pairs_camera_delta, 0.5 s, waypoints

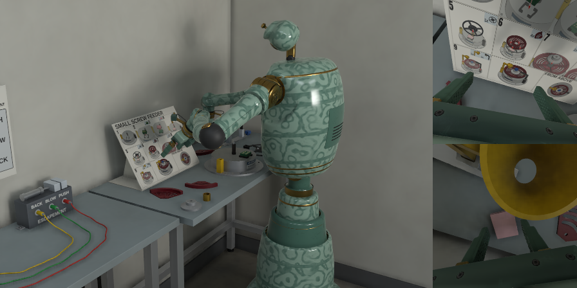R -42 -27 2675, 0 96 29, 5 29 -96, 57. L -190 27 2112, -59 61 52, 47 -27 84, 110. Base. Camera 784, 0 -96 -29

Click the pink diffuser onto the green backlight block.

R: position x=+0 y=+17 z=+5 rotation rx=+0.1 ry=-0.1 rz=+0.1 grip=-40 | L: position x=+0 y=+0 z=+0 | base forward=+0 left=+0 turn_left=+0.0
